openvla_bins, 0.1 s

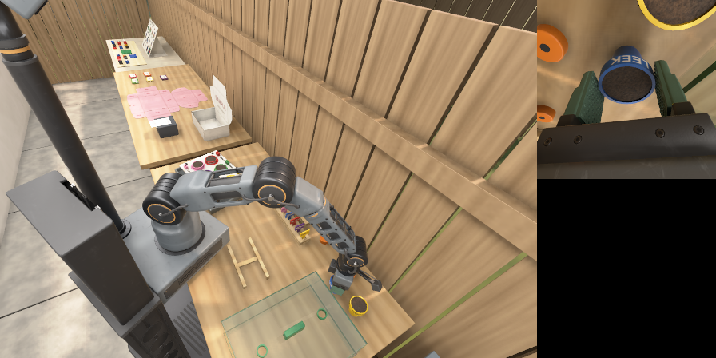R 241 351 882, -6 74 67, -40 60 -69, 58. Base. Camera 1691, 6 -74 -67

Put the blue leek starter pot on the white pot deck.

128 128 128 128 128 128 135 128 128 128
